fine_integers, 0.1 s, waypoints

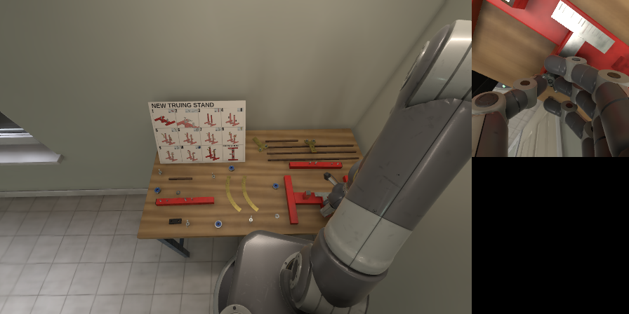R 356 -141 68, 0 0 -100, 65 -76 0, 8, tips 0 -16 176, 30 1 172, 0 15 177, -30 2 172. Base. Camera 9 172 859, 54 12 -83, 22 -98 0
35631,-14069,6772,-29424,-10972,46,784,0,-1599,17563,3034,143,17208,0,1515,17724,-3034,218,17212,0,0,0

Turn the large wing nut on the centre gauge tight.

35819,-14053,6954,-28541,-13144,-39,0,0,-1203,17405,3034,204,17247,0,1355,17683,-3034,211,17204,5,-2,5
